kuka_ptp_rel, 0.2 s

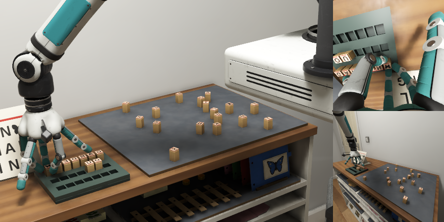R joints -44 67 70 0 43 24, 526 451 889, 0 0 -100, 94 33 0, 17, tips 0 -17 147, 110 -35 132, 10 13 147, -9 13 147, -107 -35 135. Torso joints 840. Base. Camera -535 853 1444, 76 -54 -36, -59 -80 -4

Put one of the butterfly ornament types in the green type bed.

GRIP(14.0)
SET_little({little_x 1.8, little_y 0.7, little_z 1.7})
